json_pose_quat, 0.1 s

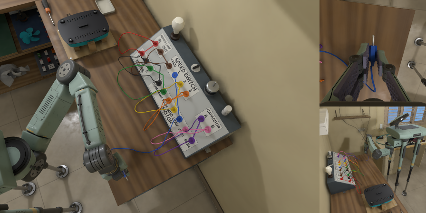R 525 -185 103, 18 -15 -97, -98 -14 -16, 13. Base. Camera 531 -303 1008, 26 31 -91, 88 -46 10
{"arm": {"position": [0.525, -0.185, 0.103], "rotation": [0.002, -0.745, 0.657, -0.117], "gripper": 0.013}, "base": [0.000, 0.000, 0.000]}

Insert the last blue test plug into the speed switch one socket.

{"arm": {"position": [0.564, -0.140, 0.132], "rotation": [0.119, -0.692, 0.700, -0.130], "gripper": 0.004}}
